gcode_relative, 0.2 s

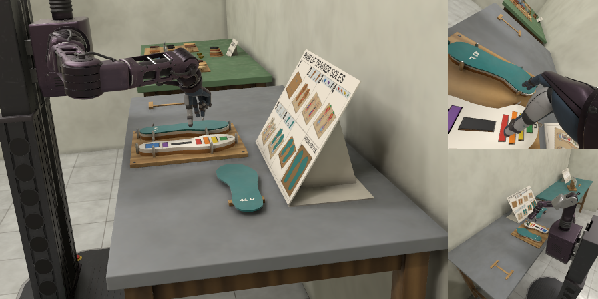R 415 -243 90, 2 0 -100, 36 93 0, 81, tips 12 -9 104, 20 85 106, 5 88 105, -8 34 55, -18 33 50. Base. Camera 342 -1641 502, 10 93 -34, 99 -13 -5

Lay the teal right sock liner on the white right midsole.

G91 G1 X13.2 Y-49.3 Z4.6 A-0.2 B0.0 C-10.9 S80.6
